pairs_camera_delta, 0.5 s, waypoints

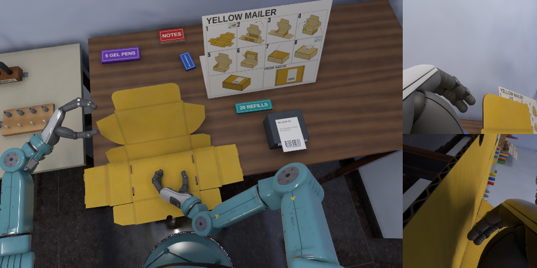R -98 140 954, -5 -63 77, -100 -3 -9, 60, tips 9 10 124, 16 84 125, 4 85 125. L -307 -42 800, 95 -7 30, 6 100 5, 56, tips 15 -11 124, 21 -83 126, 4 -82 125. Base. Camera 1736, 1 -34 -94

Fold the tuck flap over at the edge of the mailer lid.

R: position x=+3 y=+3 z=+10 rotation rx=-1.1 ry=+1.3 rz=-0.4 grip=+2 thumb thumb_x=+6 thumb_y=-2 thumb_z=+1 index index_x=+5 index_y=+1 index_z=+0 middle middle_x=+0 middle_y=+0 middle_z=+0 | L: position x=+21 y=-5 z=+4 rotation rx=+0.0 ry=+2.1 rz=-0.2 grip=-1 thumb thumb_x=+0 thumb_y=+0 thumb_z=+0 index index_x=+0 index_y=+1 index_z=+0 middle middle_x=-1 middle_y=+0 middle_z=+1 | base forward=+0 left=+0 turn_left=+0.0
